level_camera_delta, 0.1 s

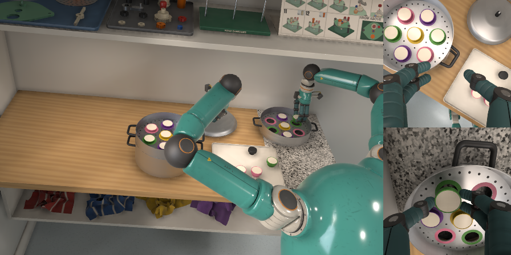R 598 1032 1484, 1 100 0, 10 0 -99, 37, tips 0 -27 145, 12 27 146, -12 27 146. L 139 858 1154, -20 91 37, 88 0 48, 53, tips 0 36 145, 12 -34 146, -12 -34 147. Base. Camera 1097, 6 61 79, 100 -10 0

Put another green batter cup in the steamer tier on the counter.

R501505499500500500485t500505498i500495499m500495499 L500500500500500500501t500500500i500500500m500500500 B500500500
